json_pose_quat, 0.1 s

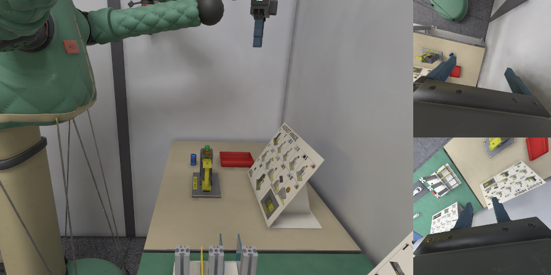R 754 -144 605, 0 0 -100, 28 96 0, 44. L 302 575 641, 0 0 -100, 0 100 0, 110. Base. Camera 586 -992 602, 3 94 -33, 100 -2 3
{"right": {"position": [0.754, -0.144, 0.605], "rotation": [0.001, -0.142, -0.990, 0.000], "gripper": 0.044}, "left": {"position": [0.302, 0.575, 0.641], "rotation": [0.002, 0.000, -1.000, 0.000], "gripper": 0.110}, "base": [0.000, 0.000, 0.000]}

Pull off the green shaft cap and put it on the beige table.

{"right": {"position": [0.737, -0.117, 0.568], "rotation": [0.002, -0.228, -0.974, 0.000]}, "left": {"position": [0.302, 0.576, 0.641], "rotation": [0.001, 0.000, -1.000, 0.000]}}
